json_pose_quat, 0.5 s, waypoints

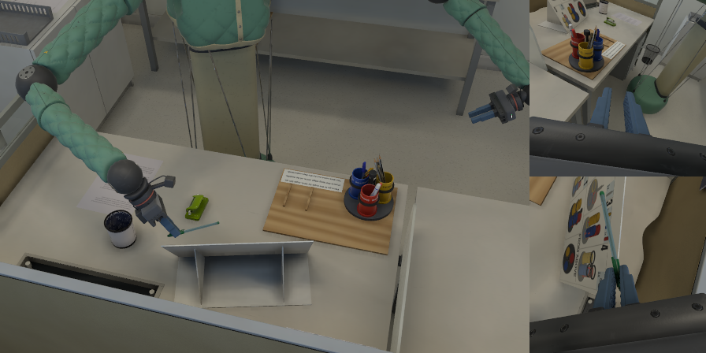R 947 -240 315, 26 47 -85, 92 15 37, 8. L 587 787 241, -9 -91 -40, -100 9 0, 19. Base. Camera 1929 -124 1519, -68 9 -72, 17 99 -3
{"right": {"position": [0.947, -0.240, 0.315], "rotation": [0.042, -0.592, -0.757, -0.275], "gripper": 0.008}, "left": {"position": [0.587, 0.787, 0.241], "rotation": [0.405, 0.564, -0.619, 0.367], "gripper": 0.019}, "base": [0.000, 0.000, 0.000]}

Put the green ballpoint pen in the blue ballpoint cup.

{"right": {"position": [0.886, -0.102, 0.315], "rotation": [-0.013, -0.364, -0.876, -0.318], "gripper": 0.000}}
